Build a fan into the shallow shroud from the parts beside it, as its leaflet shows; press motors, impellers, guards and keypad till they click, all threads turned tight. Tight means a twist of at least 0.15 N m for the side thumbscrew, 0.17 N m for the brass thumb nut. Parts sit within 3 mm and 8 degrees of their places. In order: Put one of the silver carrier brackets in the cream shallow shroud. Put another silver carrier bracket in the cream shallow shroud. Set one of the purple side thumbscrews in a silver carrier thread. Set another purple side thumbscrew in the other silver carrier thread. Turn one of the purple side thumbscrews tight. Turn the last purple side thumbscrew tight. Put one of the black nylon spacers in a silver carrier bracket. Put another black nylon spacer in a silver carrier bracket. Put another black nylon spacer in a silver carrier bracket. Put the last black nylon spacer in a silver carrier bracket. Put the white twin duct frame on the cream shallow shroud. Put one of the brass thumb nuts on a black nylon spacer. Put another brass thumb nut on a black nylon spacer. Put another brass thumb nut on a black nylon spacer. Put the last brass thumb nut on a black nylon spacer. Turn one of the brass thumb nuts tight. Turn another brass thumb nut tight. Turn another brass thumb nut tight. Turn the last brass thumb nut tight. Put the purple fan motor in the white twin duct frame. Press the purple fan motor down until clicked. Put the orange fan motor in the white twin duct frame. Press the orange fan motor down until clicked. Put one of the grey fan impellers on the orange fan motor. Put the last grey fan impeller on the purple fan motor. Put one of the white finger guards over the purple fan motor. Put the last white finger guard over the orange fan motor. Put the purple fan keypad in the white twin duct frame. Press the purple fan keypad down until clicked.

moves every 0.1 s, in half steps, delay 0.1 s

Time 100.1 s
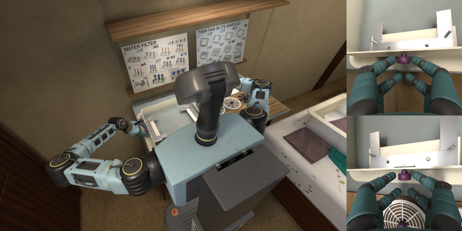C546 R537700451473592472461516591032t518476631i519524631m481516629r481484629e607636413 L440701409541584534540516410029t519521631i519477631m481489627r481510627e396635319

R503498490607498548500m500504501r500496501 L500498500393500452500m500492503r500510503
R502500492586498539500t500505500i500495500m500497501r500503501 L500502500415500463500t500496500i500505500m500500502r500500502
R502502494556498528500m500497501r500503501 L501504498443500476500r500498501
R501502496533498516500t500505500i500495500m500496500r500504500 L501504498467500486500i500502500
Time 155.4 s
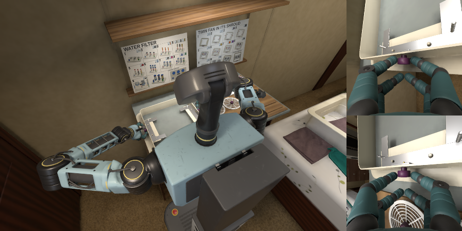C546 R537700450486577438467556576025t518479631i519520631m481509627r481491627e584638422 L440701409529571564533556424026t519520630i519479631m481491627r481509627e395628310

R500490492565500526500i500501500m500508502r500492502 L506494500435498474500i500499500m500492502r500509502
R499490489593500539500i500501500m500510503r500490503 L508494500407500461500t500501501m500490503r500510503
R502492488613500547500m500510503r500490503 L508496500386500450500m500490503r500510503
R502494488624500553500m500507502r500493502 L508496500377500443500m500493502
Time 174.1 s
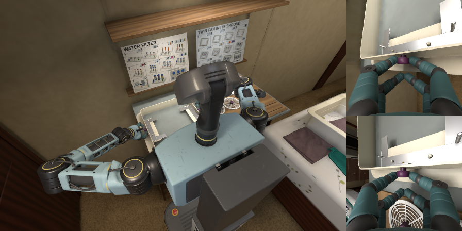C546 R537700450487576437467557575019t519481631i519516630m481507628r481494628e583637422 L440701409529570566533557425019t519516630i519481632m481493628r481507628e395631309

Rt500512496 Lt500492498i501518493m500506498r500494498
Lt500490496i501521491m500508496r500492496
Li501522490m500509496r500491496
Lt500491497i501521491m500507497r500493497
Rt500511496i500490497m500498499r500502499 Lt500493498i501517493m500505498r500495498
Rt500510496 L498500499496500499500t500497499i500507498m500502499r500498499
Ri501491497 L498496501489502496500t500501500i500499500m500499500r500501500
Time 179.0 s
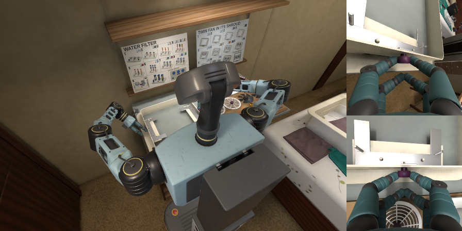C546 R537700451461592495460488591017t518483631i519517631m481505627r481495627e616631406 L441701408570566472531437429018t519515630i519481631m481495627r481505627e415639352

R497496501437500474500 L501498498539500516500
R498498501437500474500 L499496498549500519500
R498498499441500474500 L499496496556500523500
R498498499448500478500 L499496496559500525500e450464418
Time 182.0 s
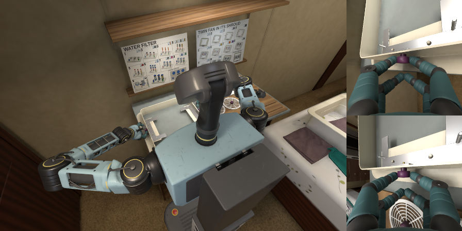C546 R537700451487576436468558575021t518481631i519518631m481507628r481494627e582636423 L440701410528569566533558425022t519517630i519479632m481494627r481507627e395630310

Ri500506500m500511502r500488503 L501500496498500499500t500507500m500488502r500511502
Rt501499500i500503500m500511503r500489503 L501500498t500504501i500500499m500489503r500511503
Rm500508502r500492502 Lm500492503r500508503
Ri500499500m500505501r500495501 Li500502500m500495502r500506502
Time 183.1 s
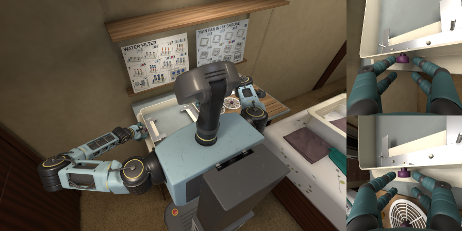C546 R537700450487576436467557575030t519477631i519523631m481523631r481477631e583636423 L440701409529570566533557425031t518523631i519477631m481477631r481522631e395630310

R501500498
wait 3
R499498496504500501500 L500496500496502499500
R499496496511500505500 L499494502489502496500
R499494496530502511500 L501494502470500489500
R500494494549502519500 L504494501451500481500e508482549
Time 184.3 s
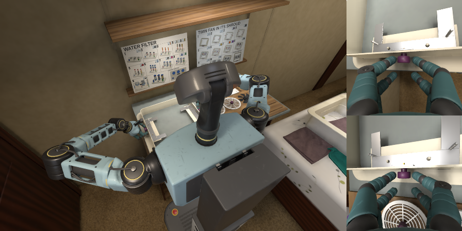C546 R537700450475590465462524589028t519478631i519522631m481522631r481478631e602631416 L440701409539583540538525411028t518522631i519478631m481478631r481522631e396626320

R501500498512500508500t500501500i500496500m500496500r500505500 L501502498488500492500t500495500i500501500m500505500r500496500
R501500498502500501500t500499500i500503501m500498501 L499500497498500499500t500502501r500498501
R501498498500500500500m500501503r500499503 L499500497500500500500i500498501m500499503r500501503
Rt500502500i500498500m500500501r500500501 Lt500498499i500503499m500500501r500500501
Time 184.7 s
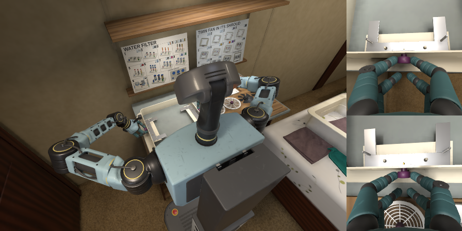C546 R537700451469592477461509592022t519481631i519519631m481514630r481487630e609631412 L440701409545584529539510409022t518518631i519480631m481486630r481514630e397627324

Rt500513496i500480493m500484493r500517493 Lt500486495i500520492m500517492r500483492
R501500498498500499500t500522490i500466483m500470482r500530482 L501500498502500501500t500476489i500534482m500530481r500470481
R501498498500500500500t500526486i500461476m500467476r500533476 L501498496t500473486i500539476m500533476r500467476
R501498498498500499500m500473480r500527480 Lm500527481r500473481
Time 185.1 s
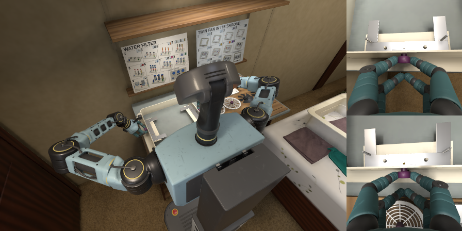C546 R537700451469592477461510591018t519483630i519517631m481506627r481495628e609631412 L440701409545585528539510409019t518517630i519481630m481495627r481505627e397627324

R501498498485500493500t500526487i500461475m500472480r500528480 L503496497515500507500i500539476
R498498499467500486500 L503496497533500514500
R498498499451500481500 L503494497548500521500e490488457
R498498499446500477500 L501494496554500523500
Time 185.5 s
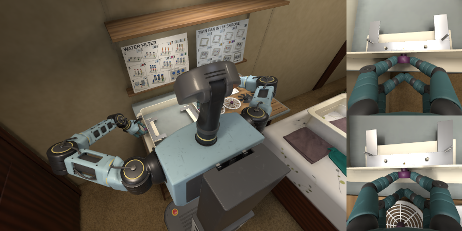C546 R537700451472591470461517590017t519484630i519517630m481505627r481496627e605631414 L440701409542584535539518410018t518516630i519481630m481495627r481505627e397627322

R498498499444500477500 L499496497556500521500
R500500500448500478500t500527486i500463477 L499498496552502520500t500477489i500541474
R500500500463500484500 L501498496540502514500
Lt500479490i500543472
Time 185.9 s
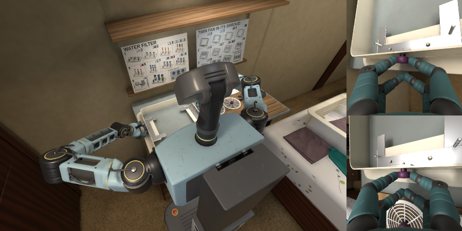C546 R537700450483580443466549580017t519482631i519516630m481505627r481496627e589635421 L439701410531575559535549420017t519513628i519480631m481495627r481505627e395626314

L501496496
hold
hold
hold
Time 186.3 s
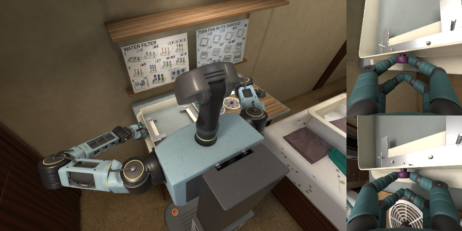C546 R537700451486576437467557576017t519482631i519516630m481505627r481496627e584637422 L440701410529570565533557425017t519513628i519480631m481495627r481505627e395628311

hold
hold
hold
L499496498
hold
hold
Lt499479491i501543471
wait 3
Li501542471
Li501542471
Rt500528485i500464478 Li501542471
Li501542471
R503498497496500499500t500516493i500478490m500483490r500517490 Lt500488495i501526487m500516491r500484491
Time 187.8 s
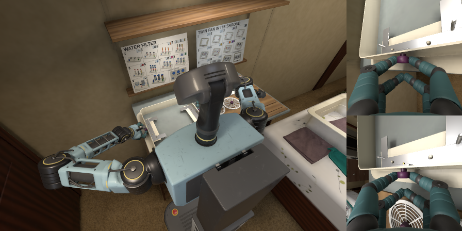C546 R537700451486576437467556576017t518482631i519516630m481505627r481496627e584637422 L439701410529570565533557424017t519514629i519481631m481495627r481505627e395628311

R503498497494500498500t500502499i500498499m500498499r500502499 L501496496506502502500t500499499i500503499m500502499r500498499
Rt500498500i500502500m500502500r500498500 Lt500502500i500498500m500498500r500502500
R501498496498500499500t500496500i500504500m500504500r500496500 L501498496502500501500t500504500i500496500m500496500r500504500
R501498496502500501500t500495500i500505500m500509501r500490501 L501498498t500505501i500496500m500491501r500509501
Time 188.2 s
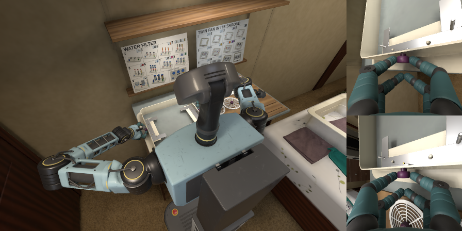C546 R537700451487575435468558575022t518480631i519518630m481508628r481493628e582637423 L439701410529569566532558425022t519516629i519478632m481493627r481507627e395629311

Rt500495500i500507501m500511502r500488502 L501500498498500499500t499507501i500497499m500489502r500511502
R501498498t500499500i500504501m500511503r500488503 Lt499504501i500500499m500489503r500511503
Ri500501501m500508502r500492502 Lm500492503r500508503
Rr500495501 Lt500500501m500494502r500506502
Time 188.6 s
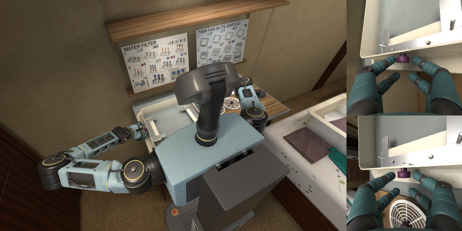C546 R537700450486576436468557575032t518476631i519524631m481518630r481481630e583637422 L439701410529570566532558425031t518523630i519476631m481482630r481518630e395628311

Rm500503501r500497501 L501498498t500500501i500501500
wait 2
Rm500501500r500499500 Lm500499500r500501500
hold
Rm500501500
hold
L502500499
L502502499
hold
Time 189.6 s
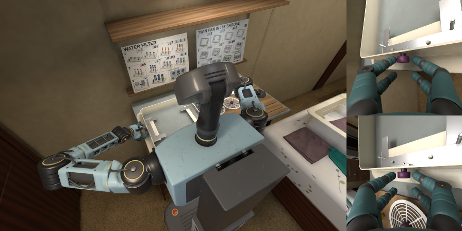C546 R537700450486576436468557575030t518477631i519523631m481523631r481477631e583637422 L439701410529570566532558425030t518523631i519477631m481477631r481523631e395628311

hold
hold
R501498498501502498500m500501500r500499500 L492484485t500502500i500499500m500498500r500502500
R502496499t500504500i500496500m500496500r500504500 L481466473499498498500
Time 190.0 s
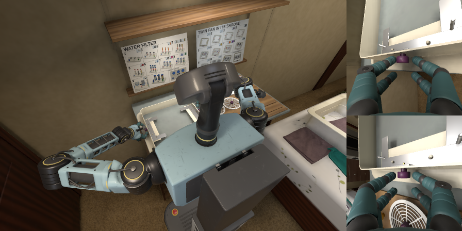C546 R537700450486576436468557575030t518477631i519523631m481523631r481477631e583637422 L439701410529570566532558425030t518523631i519477631m481477631r481523631e395628311

R508482509t500506498i500490497m500490497r500511497 L472436468492490491500
R517466518t500503500i500497500m500496500r500504500 L469414472483478480500i500499500
R536446518506504495500t500509498i500487496m500487496r500513496e516468501 L461406471468460467500
R560434504510512486500t500517493i500474488m500475488r500525488 L450410466455444455500
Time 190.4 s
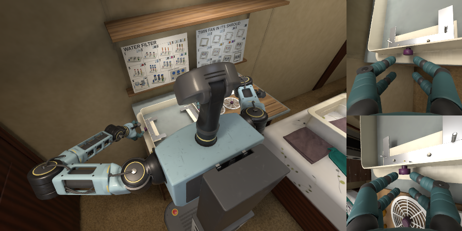C546 R539697453486576437469558576020t518481630i519518630m481517630r481483630e583636423 L434691405528571564541551425033t518525631i519476631m481475631r481525631e395625303

R595434490518524474500t500498501i500503501m500503501r500496501 L443422461448432451500
R625442480525534466500i500511504m500511504 L441434461444424449500
R647458478529542461500 L439446460444420451500
R655472479531546459500 L436456462445418454500
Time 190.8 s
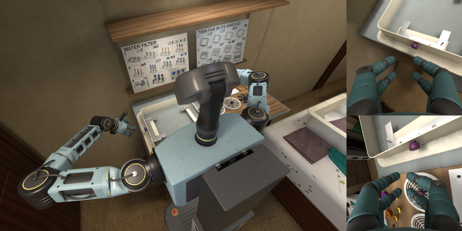C546 R555687452490585448488551585016t518483630i519515630m481515630r481485630e598628418 L425678399527580553578514439033t518525631i519476631m481475631r481525631e395623295

R658486477533548462500m500503501 L436464462446416458500
R658494477534548464500 L435468461447414463500
R658502475535548469500 L433472460445412466500
R660508476534548473500 L433474460446410471500
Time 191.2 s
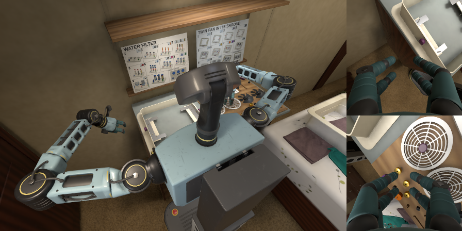C546 R581685449497595467522532592022t518481631i519519631m481519631r481481631e619626403 L414672392526588539596479484033t518525631i519476631m481475631r481525631e396622294

R660514478532546476500 L431478460448408473500
R657520479530542478500 L431480460448406478500e501480511
R646526480526536483500e538528405 L428482457449406482500
R634528480523530486500e529522421 L426484456450404487500
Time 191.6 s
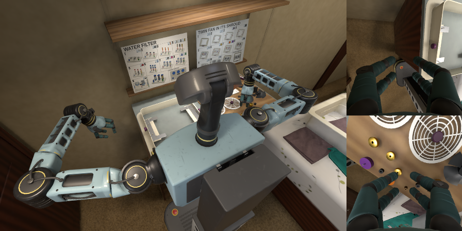C546 R608687447503599486549511587022t518481631i519519631m481519631r481481631e632629385 L403669385524594525585467542033t518525631i519476631m481475631r481525631e396620294

R610530484516520490500e518518443 L422488455450404491500
R586528487511512493500e511510457 L420490454452404494500
R553518491 L417494451454408499500
R526508496 L417496451458416500500
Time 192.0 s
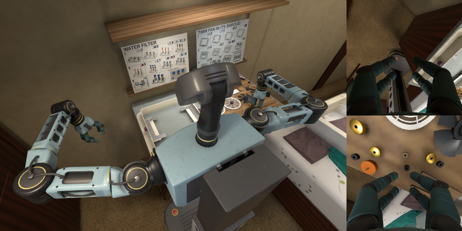C546 R626692445507600494559501581022t518481631i519519631m481519631r481481631e636633373 L390667377521597510546481587033t518525631i519475631m481475631r481525631e396617297

L420498452468434503500
R502500499500502500500 L431502458478452504500
L453502471486472504500
hold
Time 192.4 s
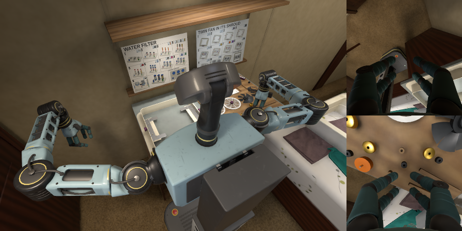C546 R628693445507600495560500580022t518481631i519519631m481519631r481481631e636633372 L377667369519598500511498599033t518525631i519475631m481475631r481525631e396616298

hold
hold
hold
hold
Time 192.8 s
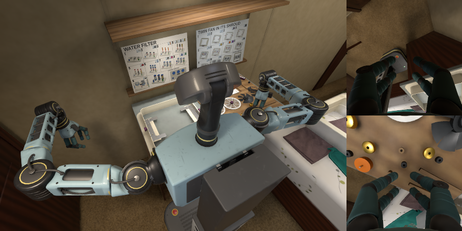C546 R628693445507600495560500580022t518481631i519519631m481519631r481481631e636633372 L375667368518598498508500600033t518525631i519475631m481475631r481525631e396616299

R498514499
R496532499
R496550501500498500500
R498556501t500505500i500496500m500495500r500504500
R498550499
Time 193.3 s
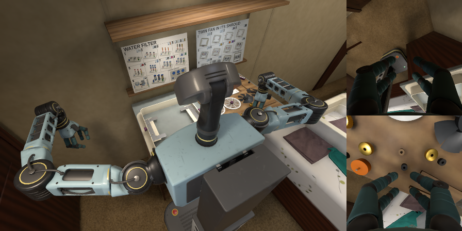C546 R627698445507600495560500580022t518481631i519519631m481519631r481481631e636633373 L375667368518598498508500600033t518525631i519475631m481475631r481525631e396616299

R501538498t500505500i500496500m500495500r500504500
R501522498t500505500i500496500m500495500r500504500
Ri500496500r500504500
Rt500499500i500501500r500504500
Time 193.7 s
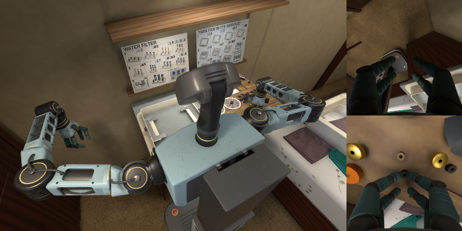C546 R627705445507600495559500580013t518486631i519515631m481513631r481485631e636632374 L375667368518598498508500600033t518525631i519475631m481475631r481525631e396616299

Rt500503499i500495498m500497499r500503499
Rt500505498i500491497m500494497r500505498
hold
R499490498t500506498
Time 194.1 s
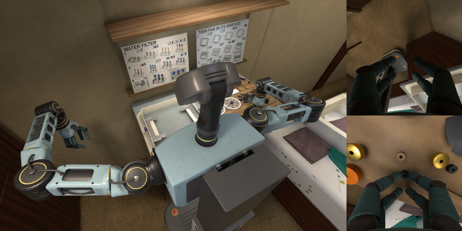C546 R627705445507600495559500580012t518487631i519515631m481509630r481489630e636632374 L375667368518598499508500600033t518525631i519475631m481475631r481525631e396616299

R495470496r500502499
R475448492500494500500e502508486
R444432485500486500500
R407430476500476500500 L499500496
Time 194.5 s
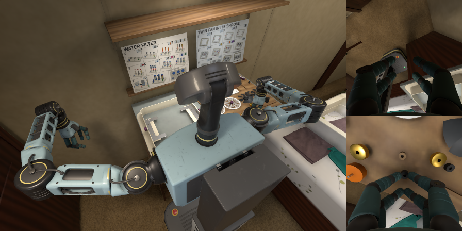C546 R626702445507600495559500581011t518488631i519514631m481506628r481492629e636632373 L375667368518598498508500600033t518525631i519475631m481475631r481525631e396616299

R378438467500470500500
R361448461499464502500
R354458459499460504500e494496525
R350466458499458504500e490494541
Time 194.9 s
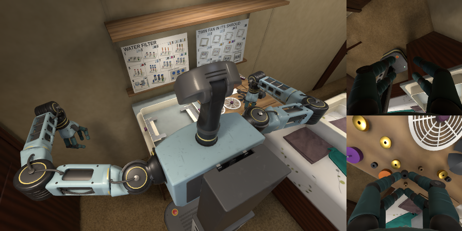C546 R608691440508600497545499589011t518488631i519514631m481506628r481492629e636632372 L375667368518598498508500600033t518525631i519475631m481475631r481525631e396616299

R348472457499456504500e483492555
R346478457499456504500
R346482457499456504500
R346484457499456504500
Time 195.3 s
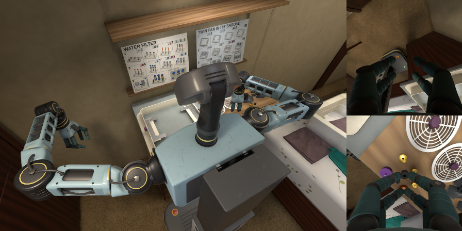C546 R583686433508600499522499598011t518488631i519514631m481506628r481492629e634631380 L375667368518598498508500600033t518525631i519475631m481475631r481525631e396616299

R344486456499456504500
R344490456499456502500
R344492456499456502500e402460614
R344494456499456502500
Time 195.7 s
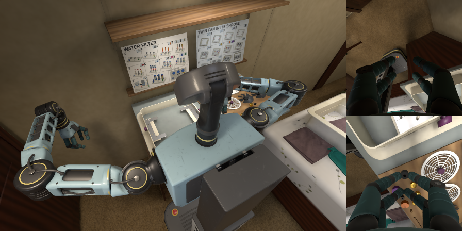C546 R554683425507600501493500600011t518488631i519514631m481506628r481492629e620625402 L375667368517598498508500600033t518525631i519475631m481475631r481525631e396616299

R344494456499456502500
R345498454499456502500
R345500454499456504500
R345502454499456504500
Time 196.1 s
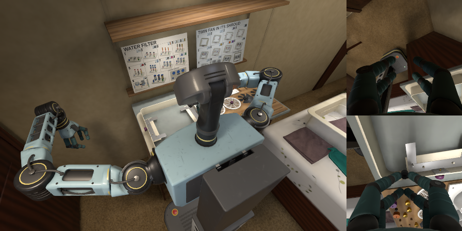C546 R531682419508600503471500596011t518488631i519514631m481506628r481492629e603620415 L375667368517598498508500600033t518525631i519475631m481475631r481525631e396617298

R344502456499456502500e340488543
R344504456499456502500e333494526
R344506456501456502500e334498510
R346510455501456502500e339508494
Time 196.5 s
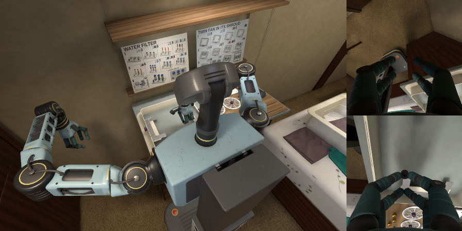C546 R505683412507600504448500586011t518488631i519514631m481506628r481492629e576617423 L375667368517598498508500600033t518525631i519475631m481475631r481525631e396616298

R348514455501456502500e345512480
R358518458499460502500e357518469
R371522462499464502500
R399530469501472502500
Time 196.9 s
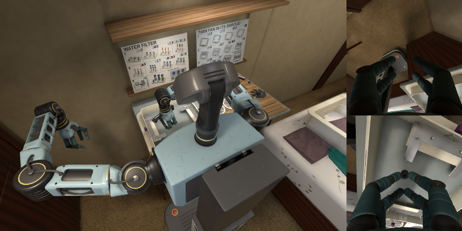C546 R479685405507600506429500570011t518488631i519514631m481506628r481492629e550619421 L375667368518598499508500600033t518525631i519475631m481475631r481525631e396616298

R431540479501482502500
R462538486
R483526493
hold
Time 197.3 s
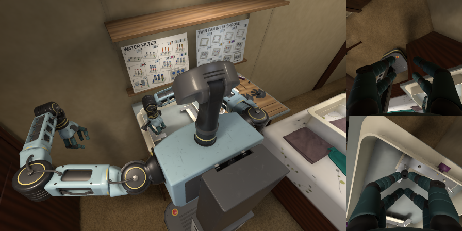C546 R465690401506600507421501561011t518488631i519514631m481506628r481492629e536623415 L375667368518598499508500600033t518525631i519475631m481475631r481525631e396616298

hold
hold
R502500499
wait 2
R504500499
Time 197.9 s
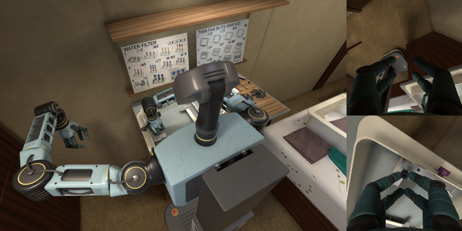C546 R464692401505600507420500561011t518488631i519514631m481506628r481492629e535624415 L375667368518598499508500600033t518525631i519475631m481475631r481525631e396616298

R504500501
hold
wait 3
R505502497
R507506498
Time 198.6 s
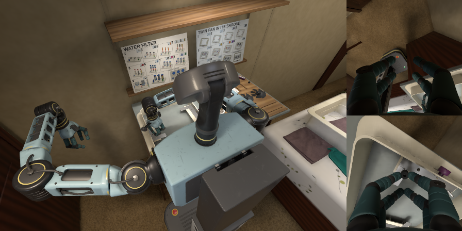C546 R465692401505600507420500561011t518488631i519514631m481506628r481492629e535624415 L375667368518598499508500600033t518525631i519475631m481475631r481525631e396616298

R507510498
R506512500
R504514499
R502514499
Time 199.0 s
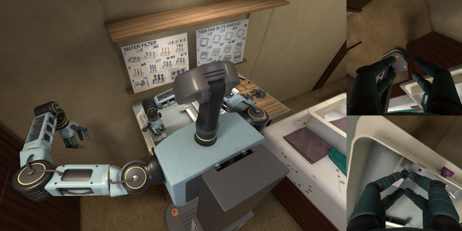C546 R465694401505600507420500561011t518488631i519514631m481506628r481492629e536624415 L375667368518598499508500600033t518525631i519475631m481475631r481525631e396616298

R502512499
R502512499
R502512499
R502514499
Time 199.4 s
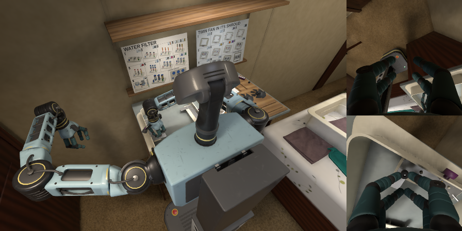C546 R465696401505600507420500561011t518488631i519514631m481506628r481492629e536625415 L375667368518598499508500600033t518525631i519475631m481475631r481525631e396616298

R502514499t500504499i500491497
R502514499
hold
hold
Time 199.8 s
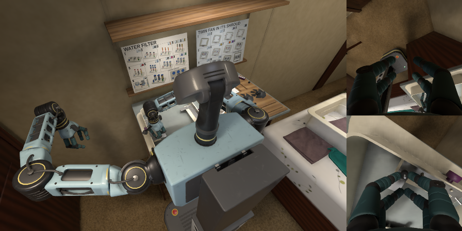C546 R465699401505600507420500561011t518487631i519514631m481506628r481492629e535627415 L375667368518598499508500600033t518525631i519475631m481475631r481525631e396616298

hold
Ri500492497
R504498499500502500500t500502499i500496499
Rt500499500i500501500m500501500r500499500
Rt500498500i500502500m500503500r500497500
R502500501500498500500t500496500i500504500m500505500r500495500
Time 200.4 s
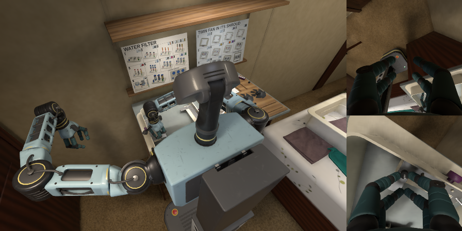C546 R465699401505600507421500561012t518486631i519515631m481507629r481492629e535627415 L375667368518598499508500600033t518525631i519475631m481475631r481525631e396616298

R502500501500500500500t500494500i500505500m500508501r500493501
R502496499t500496500i500503500m500508502r500493502
R502476499m500507502
R506456502499498502500r500496502
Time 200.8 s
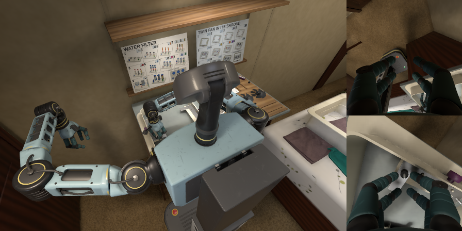C546 R465699401505600507421500561022t518481631i519519631m481514629r481485630e535627415 L375667368518598499508500600033t518525631i519475631m481475631r481525631e396616298

R523452522500502500500m500503501r500497501
R547460544498508499500
R582470567499518498500
R611480576499526498500m500501500
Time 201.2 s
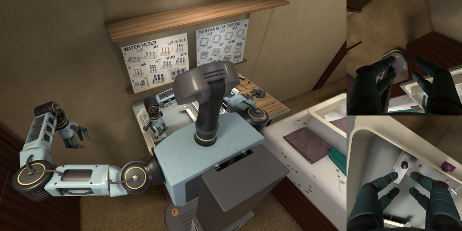C546 R468692404505600507422500562022t518481631i519519631m481518631r481482631e539624417 L375667368518598499508500600033t518525631i519475631m481475631r481525631e396616298

R633486577499532497500
R643490573499536496500
R648494569497536495500
R648496564498536493500e634488501
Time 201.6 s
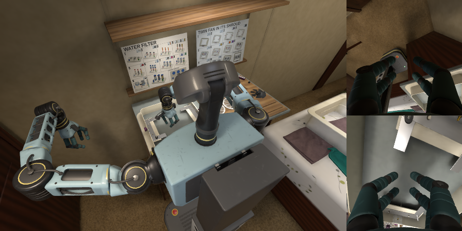C546 R488690417507600505433501574022t518481631i519519631m481519631r481481631e559621423 L375667368518598499508500600033t518525631i519475631m481475631r481525631e396616298

R650498563500536494500
R651498561500536494500
R653498560500536494500
R654500558500536492500
